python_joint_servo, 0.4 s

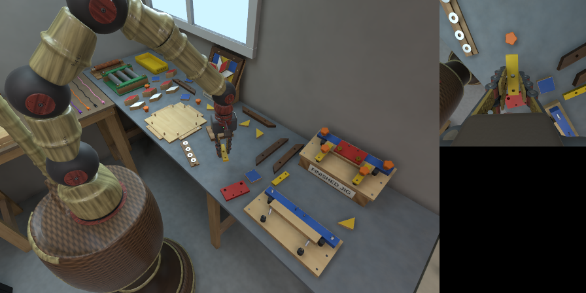R joints 18 6 33 102 1 38 -73, 503 -147 118, 1 1 -100, 81 -59 0, 23. Torso joints 245. Base. Camera 3 -594 820, 51 48 -71, 68 -74 -1
arm.servo_j([0.310, 0.113, 0.570, 1.786, 0.020, 0.660, -1.272])
arm.gripper.move(0.023)
torso.move(0.245)
base.move(0.000, 0.000, 0.000)

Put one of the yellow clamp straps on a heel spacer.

arm.servo_j([0.477, 0.147, 0.562, 1.747, 0.005, 0.676, -1.129])
arm.gripper.move(0.013)
